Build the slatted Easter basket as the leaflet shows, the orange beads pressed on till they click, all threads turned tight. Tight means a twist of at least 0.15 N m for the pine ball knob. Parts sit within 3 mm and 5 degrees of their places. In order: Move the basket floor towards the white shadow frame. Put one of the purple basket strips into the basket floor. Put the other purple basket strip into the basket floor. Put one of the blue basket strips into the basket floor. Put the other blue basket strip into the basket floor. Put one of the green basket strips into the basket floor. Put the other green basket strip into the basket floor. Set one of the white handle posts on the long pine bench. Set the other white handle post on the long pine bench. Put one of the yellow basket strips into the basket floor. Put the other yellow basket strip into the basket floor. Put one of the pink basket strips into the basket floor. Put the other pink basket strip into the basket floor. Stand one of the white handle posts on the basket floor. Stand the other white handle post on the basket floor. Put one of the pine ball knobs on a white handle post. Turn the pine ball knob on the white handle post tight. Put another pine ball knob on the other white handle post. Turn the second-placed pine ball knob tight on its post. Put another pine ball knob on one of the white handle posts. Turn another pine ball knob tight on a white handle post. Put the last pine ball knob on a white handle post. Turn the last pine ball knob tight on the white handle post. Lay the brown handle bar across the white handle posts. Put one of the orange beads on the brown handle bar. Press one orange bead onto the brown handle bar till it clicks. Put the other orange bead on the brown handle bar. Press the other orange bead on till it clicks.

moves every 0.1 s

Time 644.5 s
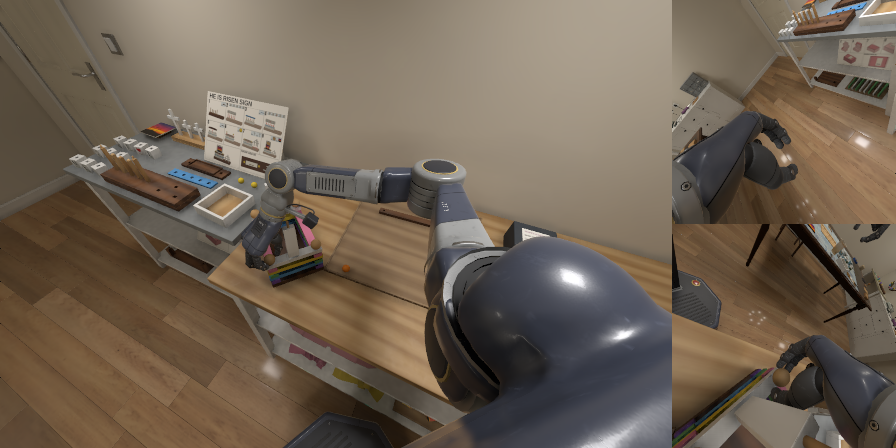C547 R457634346500598519432514428030t515524624i524569626m506570626r490540566l479540559e546573341 L365601243500600500570500428032t515477624i523430625m507430625r490460566l478461559e401606174 E466546

R502500500500447500500
R502499501500447500500e459496501
R502500501501447499500e455487500
R502499501501451499500
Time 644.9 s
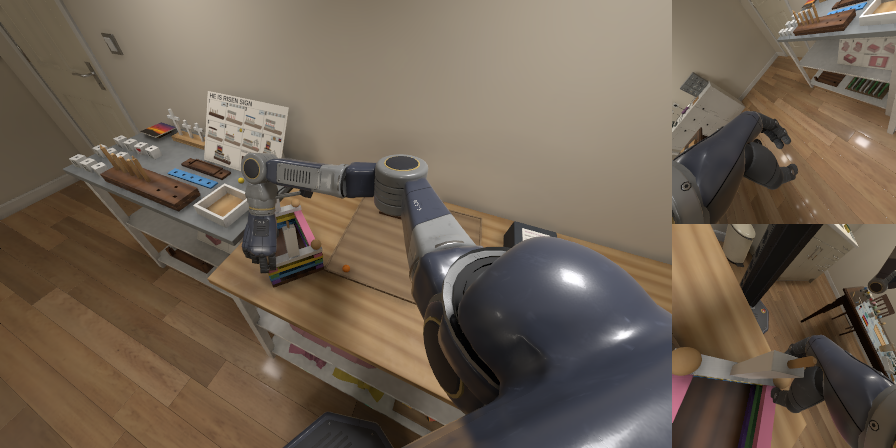C547 R457634346486598512514514402030t515524624i524569626m507570625r490540566l478539560e530571341 L365601243500600500570500428032t515477624i523430625m507430625r490460566l478461559e401606173 E466546

R501499501501470500500
R501499501501490500500
hold
hold
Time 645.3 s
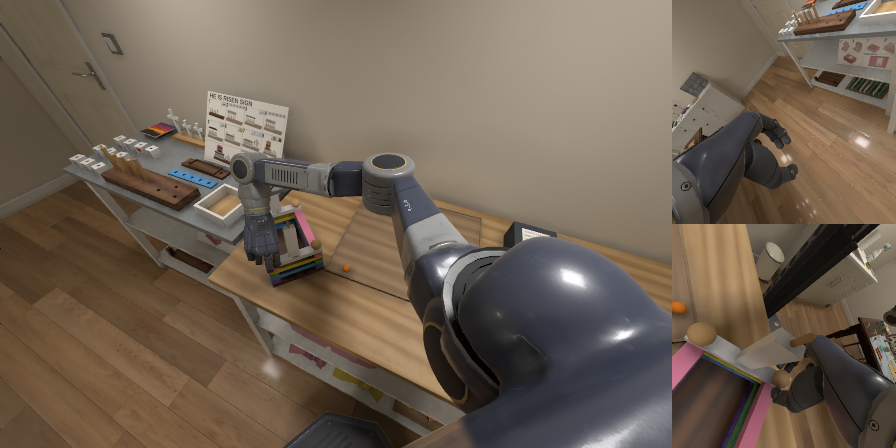C547 R457634346484598509531514406030t515524624i524569626m507570625r490540566l478539560e524570341 L365601243500600500570500428032t515477624i523430625m507430625r490460566l478461559e401606174 E466546

R502500499500500500500
hold
Rt500505500i500493500m500495500
hold
Rt500505500i500493500m500495500
